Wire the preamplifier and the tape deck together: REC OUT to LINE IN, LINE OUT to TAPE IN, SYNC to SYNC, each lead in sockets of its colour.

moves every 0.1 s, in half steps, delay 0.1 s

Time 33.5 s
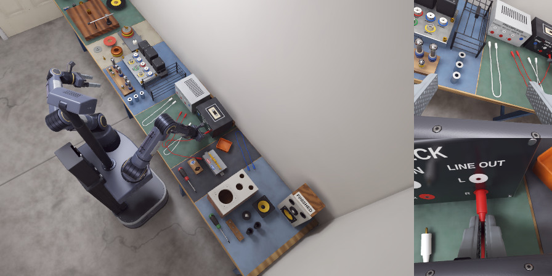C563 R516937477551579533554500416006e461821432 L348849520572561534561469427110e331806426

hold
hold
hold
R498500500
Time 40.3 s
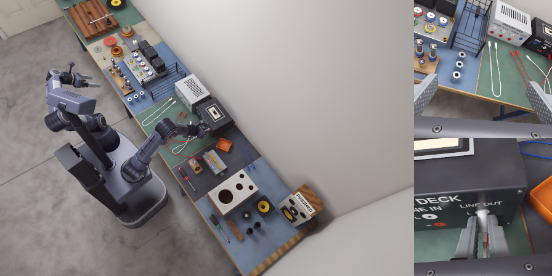C563 R521926481561569539553500415011e463819424 L348849520572561534561469427110e331806426

R494498497
R493498495
hold
hold
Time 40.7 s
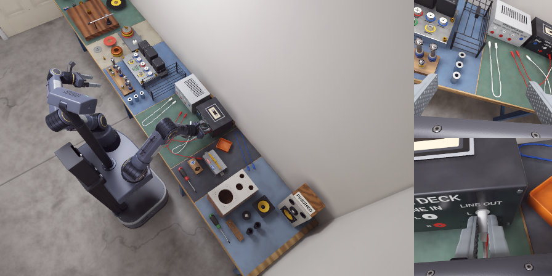C563 R521926481562568539553500415011e464819424 L349849520572561534561469427110e331806426

R494498497500500502514
hold
R494498497500500500500
hold
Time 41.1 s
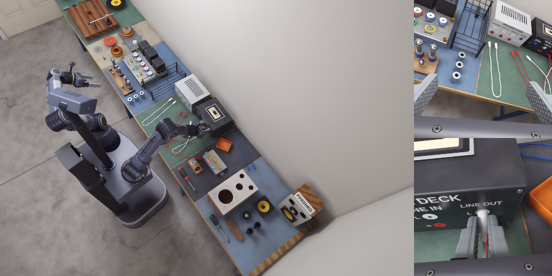C563 R521926481562568539553500415011e464819424 L348849520572561534561469427110e331806426

hold
hold
R497496495
R487482490500498500500
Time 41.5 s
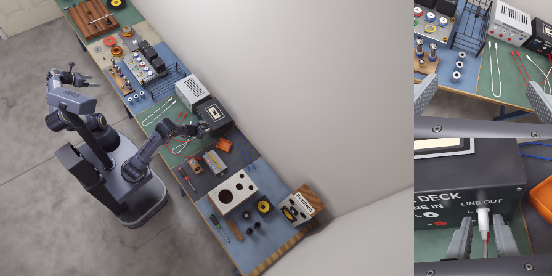C563 R520926480562568539553500415025e463818423 L348849520572561534561469427110e331806426

R473468490500494500500
R446472510500484500500
R420490535500474500505
R409506555500470500500
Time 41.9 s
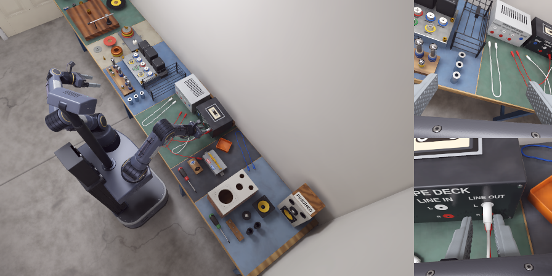C563 R509921482557568546563500422025e460814419 L348849520572561534561469427110e331806426

R409518567500468500507
R410522572500468500500e499516536
R413524568500468500500e496518540
R413524570500468500500
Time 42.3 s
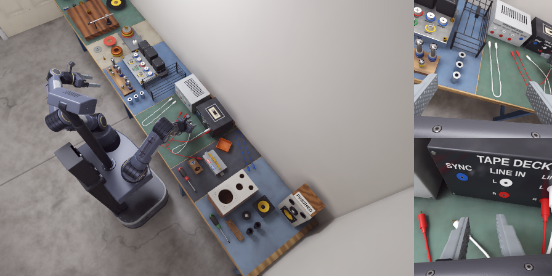C563 R492925496546568557578500437032e459817426 L348849520572561534561469427110e331806426

R421526569500470500500
R448526553500476502500
R470524538500482502500
R489514519
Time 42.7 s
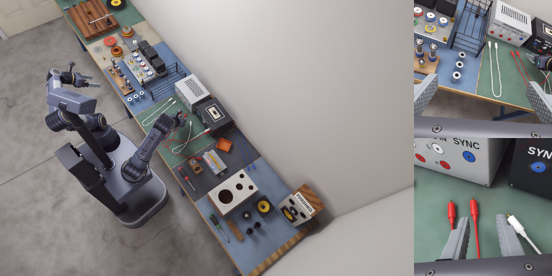C563 R478931509534569564589500454032e461823434 L348849520572561534561469427110e331806426

hold
hold
hold
hold
hold
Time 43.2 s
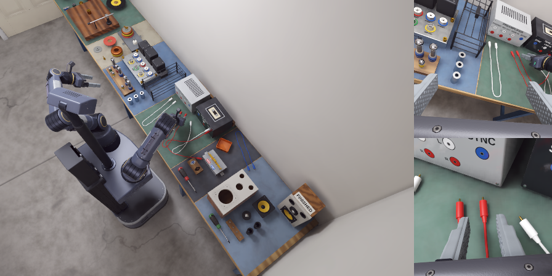C563 R477932510532569565590500456032e461824434 L348849520572561534561469427110e331806426

R500498498
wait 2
R508514513502498498497
R514528526502498498493
R516534531
R514530528
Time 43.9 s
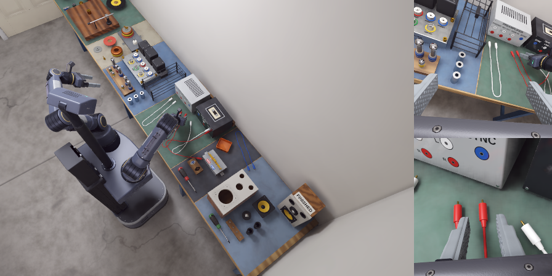C563 R479937514532568566590500456032e464830438 L348849520572561534561469427110e331806426

R509526520
R504522511
R502512502
hold
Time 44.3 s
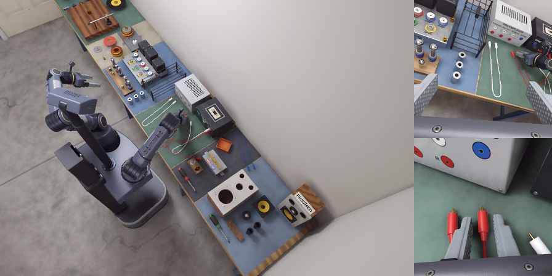C563 R481943519532568566590500456025e466835441 L348849520572561534561469427110e331806426

R500498498
R500498498500500500475
hold
hold
hold
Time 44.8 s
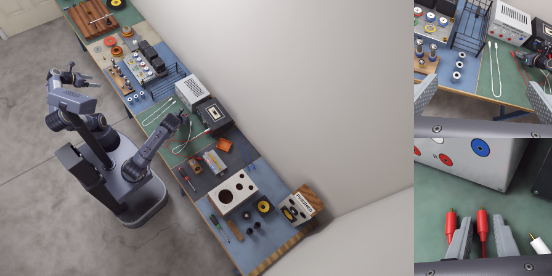C563 R482943519532568566590500456014e466835441 L348849520572561534561469427110e331806426

hold
hold
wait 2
R503484492500502500500e488484498
R509468483500508500500
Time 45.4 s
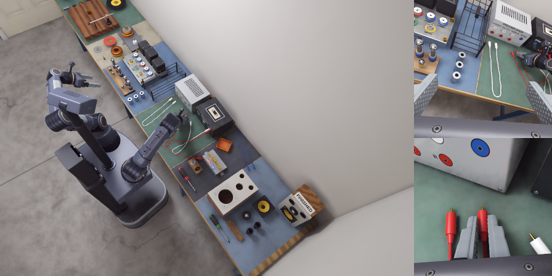C563 R482942518532568566590500456011e465833441 L348849520572561534561469427110e331806426

R521464465500520500500
R532470450500530500500
R539476443500534500500
R545484440500536500500
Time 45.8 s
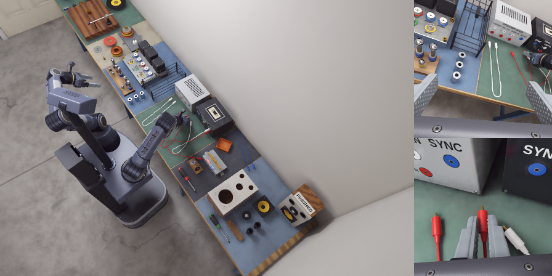C563 R488935509544568558579500439011e460826438 L348849520572561534561469427110e331806426

R548494438500536500500
R545500440500534500500e488492502
R545502442500534498500e489496504
R544502450500530500500e495500503
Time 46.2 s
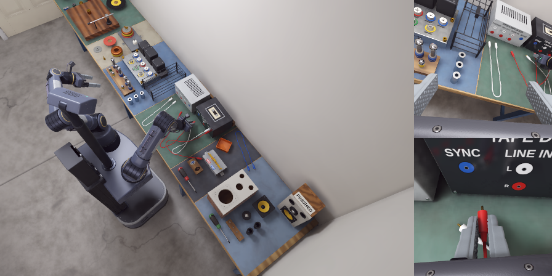C563 R500935495559568543559500419011e458824437 L348849520572561534561469427110e331806426

R540502465500520500500e504502499
R533500483
R519500493
hold
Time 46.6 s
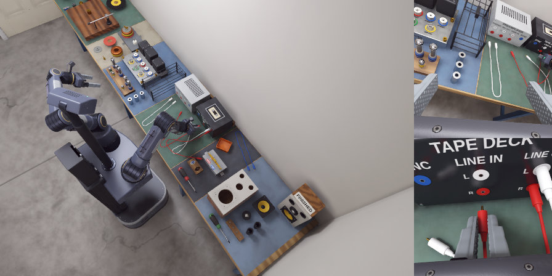C563 R506935491562568540554500416011e460824436 L348849520572561534561469427110e331806426

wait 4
R498498500
hold
hold
hold
R506500501
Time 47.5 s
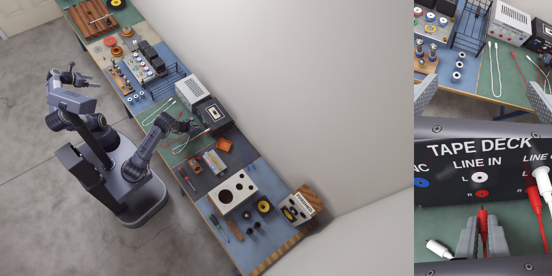C563 R506935492562568540554500416011e460824437 L348849520572561534561469427110e331806426

R511500506
R513498506
R511498506
R508498503
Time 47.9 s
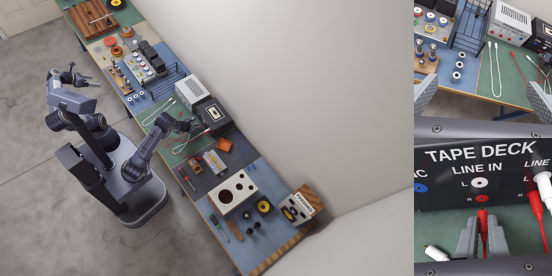C563 R508935493562568540554500416011e460825437 L348849520572561534561469427110e331806426

R506498503
R506498503
R507500505
R511500506
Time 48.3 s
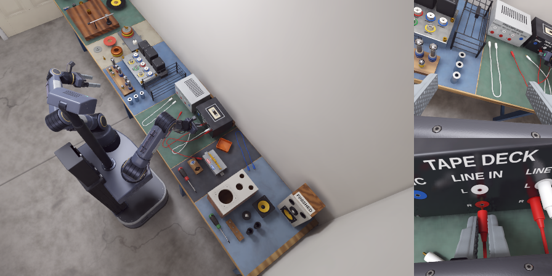C563 R510935494562568540554500416011e461826438 L348849520572561534561469427110e331806426

R515498508
R521498511
R524498514
hold
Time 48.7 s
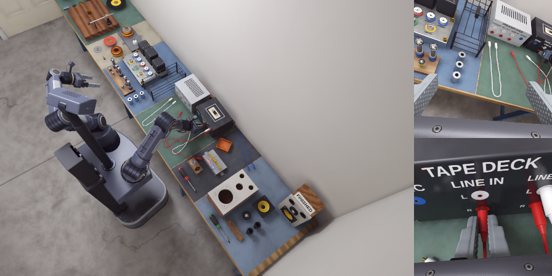C563 R512935495561569539554500416011e461826438 L348849520572561534561469427110e331806426

hold
R506498503
R497498495
R495498495
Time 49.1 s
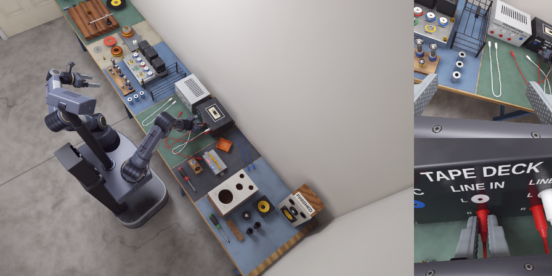C563 R512935495561569539554500416011e461826438 L348849520572561534561469427110e331806426

hold
hold
R494498497500500500514
hold
hold
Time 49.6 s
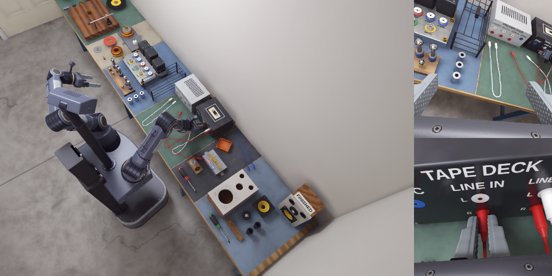C563 R512935495562568540554500416011e461826438 L348849520572561534561469427110e331806426

hold
R499496496
R489482490
R475468490
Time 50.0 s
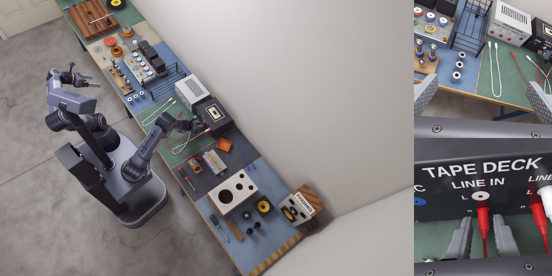C563 R511935494562568540554500416025e460825437 L348849520572561534561469427110e331806426

R448466508500496500500
R425474531500492500503e449476517
R415486552498490500500
R418496563498490500504
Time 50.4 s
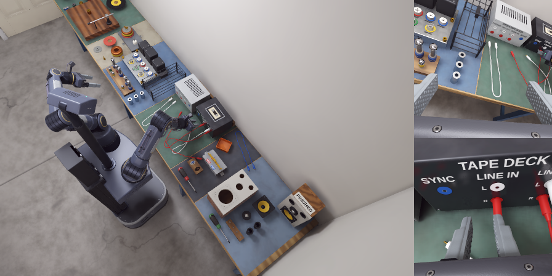C563 R498929498560568542557500418026e451820439 L348849520572561534561469427110e331806426

R417502570500490500500
R419502571500492500500
R421502569500492500500
R419500569500490500503e448514537
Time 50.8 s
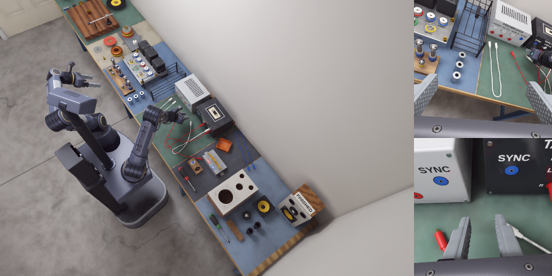C563 R478929516557568546563500423029e440822448 L348849520572561534561469427110e331806426

R419500569500490500500e448516535
R419502571502490500500e455520532
R423504569502490500500e461524531
R429506566500490500500
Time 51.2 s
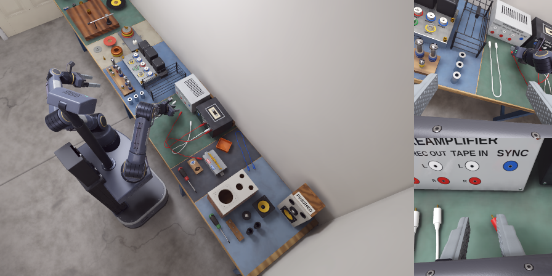C563 R463930530554568550568500427032e430827456 L348849520572561534561469427110e331806426

R452512553500492500500
R476516537
R493510519
R499502504500498500500
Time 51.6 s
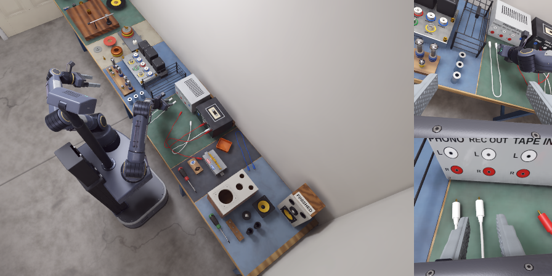C563 R454933540551568552571499430032e427832461 L348849520572561534561469427110e331806426

hold
hold
hold
hold
hold
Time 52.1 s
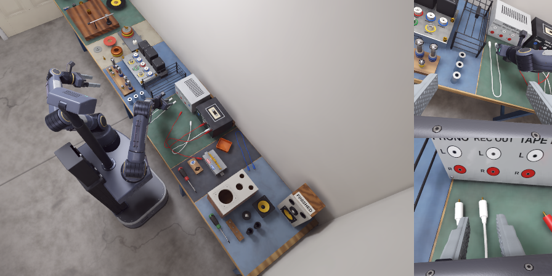C563 R454933541551568552572499431032e427832460 L348849520572561534561469427110e331806426

R501496496
hold
R500498498
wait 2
R513512510502500502496
R523528522502500502493
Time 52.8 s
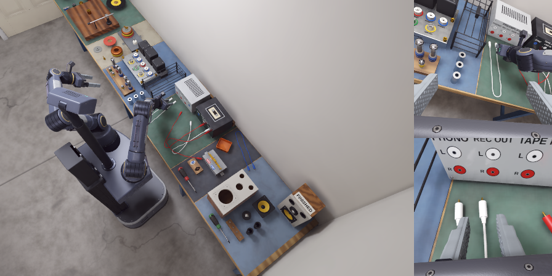C563 R454933541551568552572500431032e428833461 L348849520572561534561469427110e331806426

R527536524
R523530520
R516526515
R509520507502498500500
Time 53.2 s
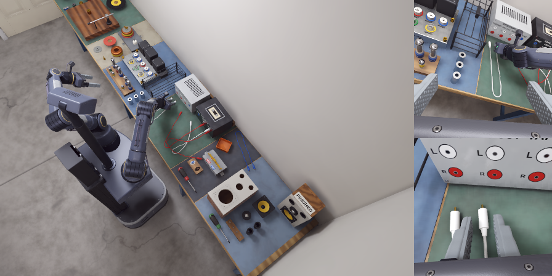C563 R459940546550569552572500430025e430841465 L348849520572561534561469427110e331806426

R504512503
hold
hold
R499498496500500500475
hold
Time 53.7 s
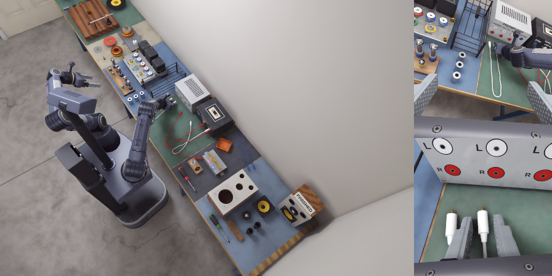C563 R460943547550568553572501431025e431842466 L348849520572561534561469427110e331806426

R500498498
hold
hold
hold
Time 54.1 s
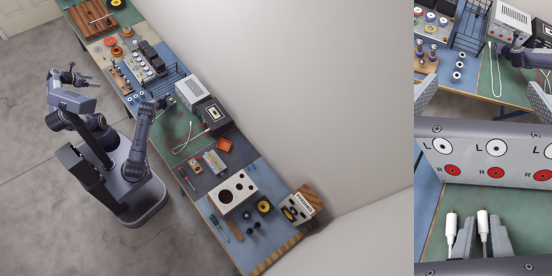C563 R460943547550568553572501431012e431842466 L348849520572561534561469427110e331806426

hold
hold
R501480494
R506458489500502500500
R516436474500506500500
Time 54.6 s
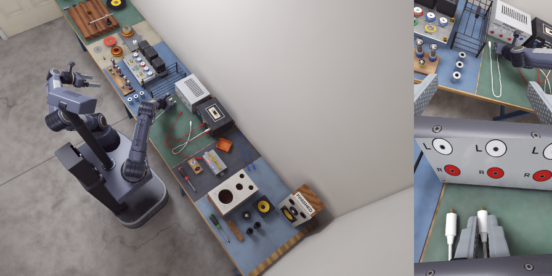C563 R460940547550568553572501431011e431839464 L348849520572561534561469427110e331806426

R527428457500508500500e506440460
R539440441500508500500
R549460428500510498500
R557480419500510498500
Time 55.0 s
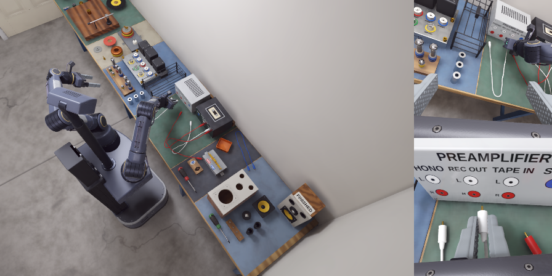C563 R469926534554568550567501426011e434826454 L348849520572561534561469427110e331806426

R559494416498510500500
R561500414500510500500
R561500416500510500500
R561500414500510500500
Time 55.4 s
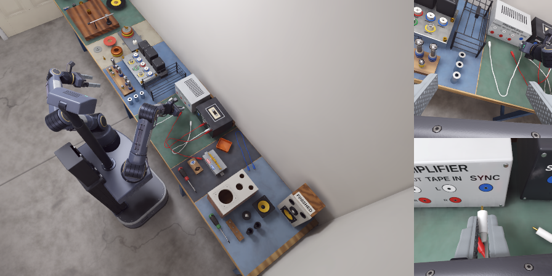C563 R480925518557568546563500422011e440821446 L348849520572561534561469427110e331806426

R561500414500510500500
R559502416500510500500
R559500420498510500500e534490465
R555500427498508498500e529492466
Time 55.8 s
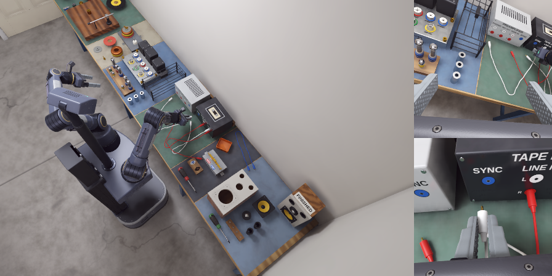C563 R494926500560568542557500418011e449818437 L348849520572561534561469427110e331806426

R549500443500506498500e529496470
R541500470500504500500
R535498493
R522498501
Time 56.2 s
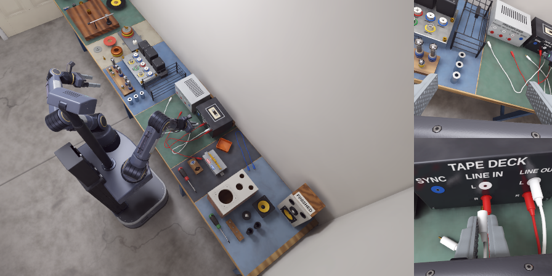C563 R505926491562568539553500416011e454818433 L348849520572561534561469427110e331806426

hold
R498498500
hold
hold
hold
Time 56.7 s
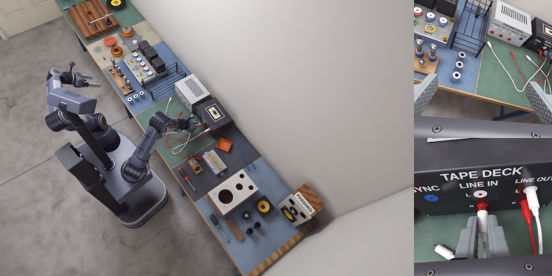C563 R506926491562568539553500416011e454818433 L348849520572561534561469427110e331806426

R498500500
hold
R498498500
R498498500
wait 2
R506500503
R511500506
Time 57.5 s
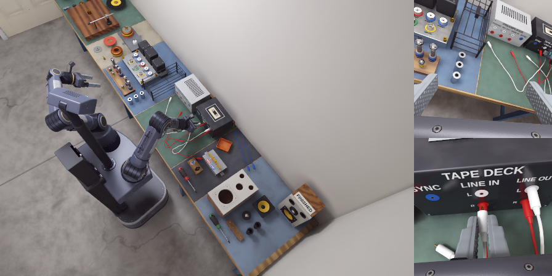C563 R506926492562568539554500416011e454818434 L348849520572561534561469427110e331806426

R513500506
R511498506
R510498503
R508498503
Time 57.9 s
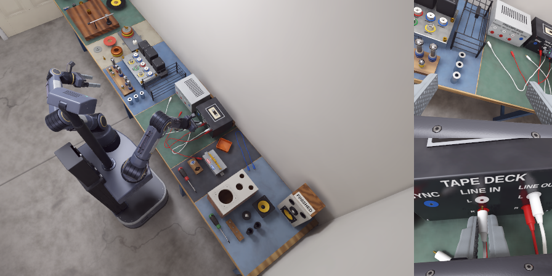C563 R509926493562568539553500416011e455819434 L348849520572561534561469427110e331806426

R508498503
R508498503
R511498506
R517498509
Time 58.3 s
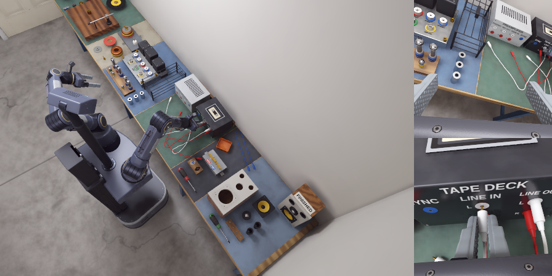C563 R511926494562568539553500415011e455820435 L348849520572561534561469427110e331806426

R519498511
R522496513
R519496511
R515496508
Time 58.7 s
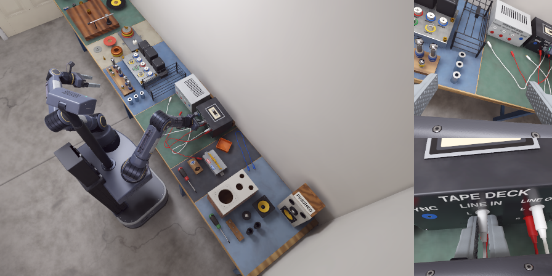C563 R512926495561569538554500416011e455820436 L348849520572560534561469427110e331806426

R506498503
R496498497
R495498495
hold
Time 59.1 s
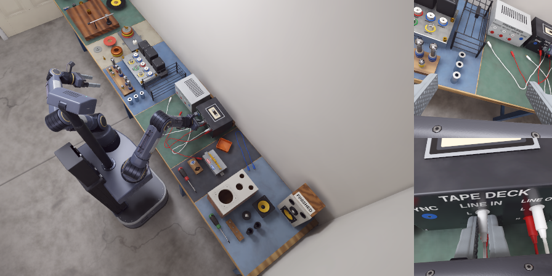C563 R512926495562568539553499415011e456820435 L348849520572561534561469427110e331806426

hold
R496498497500500500514
hold
hold
hold
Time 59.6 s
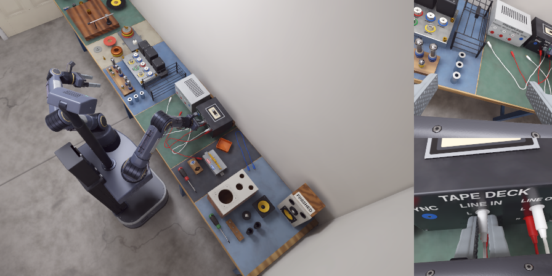C563 R512926495562568539553500415012e456820435 L348849520572561534561469427110e331806426

hold
hold
R496498497
R489484492
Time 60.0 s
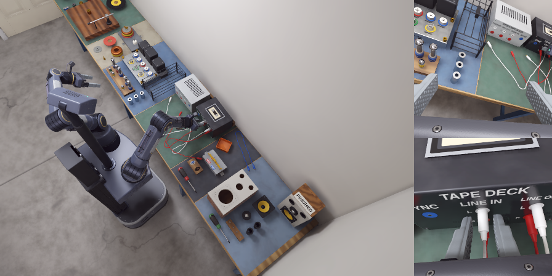C563 R511926495562568539553500416025e456820435 L348849520572561534561469427110e331806426

R477470491500496500500
R450474499500484500503
R423486513500472500505
R410502531500468500500e497494491
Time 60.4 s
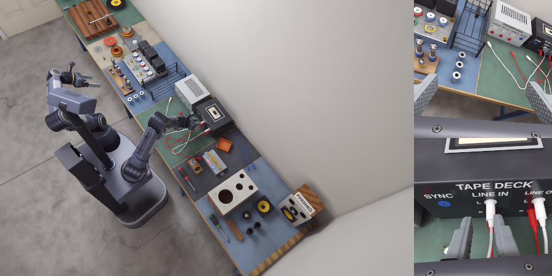C563 R498922496556568547565499424025e453815430 L348849520572561534561469427110e331806426

R411516543500468500507e500506510
R408522549500466502500e505514519
R410522549502466502500e507518521
R414526548502468500500
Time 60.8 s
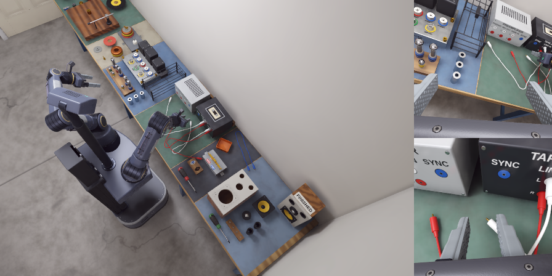C563 R479927507542568560582500443032e454817433 L348849520572561534561469427110e331806426

R420528549500468500500
R445526540500474500500
R474522528500484500500
R488514514500492502500
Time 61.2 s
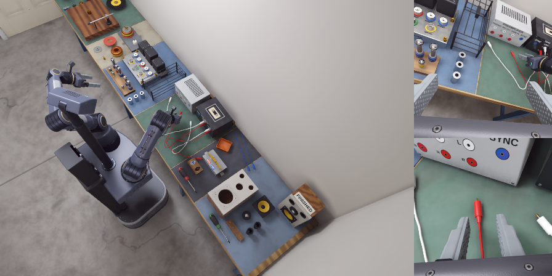C563 R468932515532569566590500457032e456823439 L348849520572561534561469427110e331806426

hold
R500498498502500500500
hold
hold
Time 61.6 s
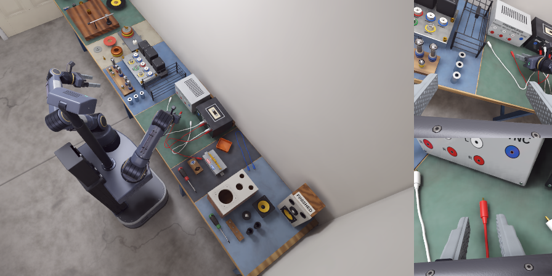C563 R468933515531568566590500457032e457824439 L348849520572561534561469427110e331806426

R506512513500500500496
R514528526500498500493
R516534529
R514532526
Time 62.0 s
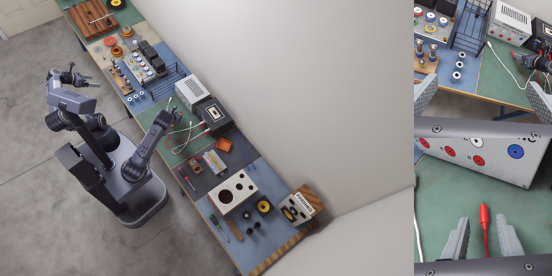C563 R471938520531568566591500458025e459829443 L348849520572561534561469427110e331806426

R509526520
R504522511
R502512502
hold
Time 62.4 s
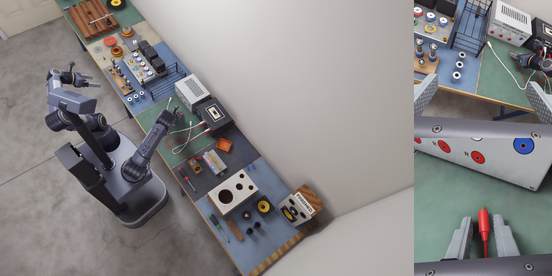C563 R472943523531568566591500458025e461834446 L348849520572561534561469427110e331806426

hold
R498498498498500500475
hold
R500498498
hold
